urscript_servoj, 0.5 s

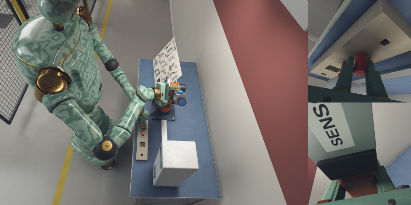R joints 67 44 -77 115 19 -59 -35, 580 -105 417, 90 34 -25, 1 -61 -79, 40. L joints 29 -6 -60 59 40 -50 2, 420 -144 49, 28 -52 -80, 88 47 1, 20. Torso joints 446. Base. Camera 388 -676 1147, 8 56 -82, 100 0 9
servoj([1.1764, 0.7598, -1.3520, 2.0073, 0.3246, -1.0351, -0.6114]) # right
rq_move(162) # right
servoj([0.5149, -0.1100, -1.0419, 1.0320, 0.6927, -0.8753, 0.0302]) # left
rq_move(208) # left
set_torso([0.446])
set_base([0.000, 0.000, 0.0000])

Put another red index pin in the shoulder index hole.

servoj([0.8701, 0.8556, -1.1777, 1.9236, -0.1473, -0.6549, -0.2541]) # right
rq_move(208) # right
servoj([0.5155, -0.1118, -1.0419, 1.0300, 0.6916, -0.8756, 0.0312]) # left
rq_move(254) # left
